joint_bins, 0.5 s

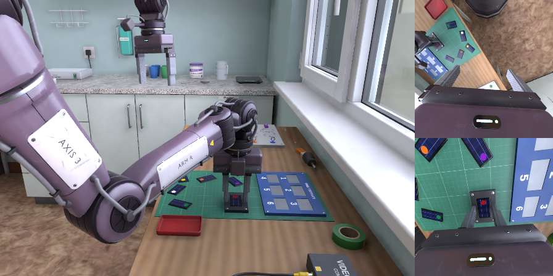R joints 23 -3 -10 80 6 -103 140, 558 -148 21, 0 0 -100, 70 -71 0, 37. L joints 124 26 -121 86 -75 34 154, 540 147 270, -2 -7 -100, -13 99 -7, 110. Torso joints 739. Camera 40 -611 417, 64 70 -33, 74 -67 0

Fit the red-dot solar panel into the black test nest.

134 126 132 142 114 108 138 85 128 128 128 128 128 128 128 255 128
